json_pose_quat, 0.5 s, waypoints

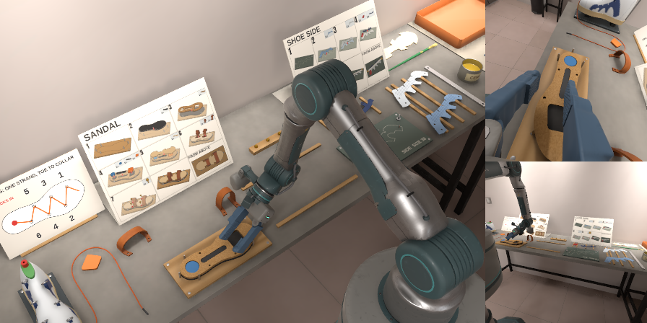R 434 324 74, -25 73 -64, 94 33 0, 45. Base. Camera -394 540 1354, 63 -20 -75, -30 -95 0
{"arm": {"position": [0.434, 0.324, 0.074], "rotation": [0.348, -0.525, -0.736, -0.247], "gripper": 0.045}, "base": [0.000, 0.000, 0.000]}

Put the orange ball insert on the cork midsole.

{"arm": {"position": [0.444, 0.364, 0.081], "rotation": [0.336, -0.556, -0.712, -0.267], "gripper": 0.057}}
